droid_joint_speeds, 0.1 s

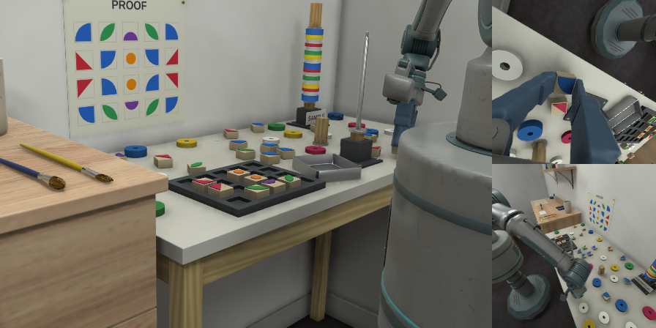R joints 60 71 53 7 71 -69, 387 -563 45, -3 29 -96, -9 95 29, 31. Torso joints 229. Base. Camera -76 704 348, 56 -78 -28, -80 -60 4

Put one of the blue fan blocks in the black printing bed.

[-0.05, -0.52, 0.66, -0.05, -0.13, -0.20, 1.00, 0.000, 0.000, 0.000, 0.00]
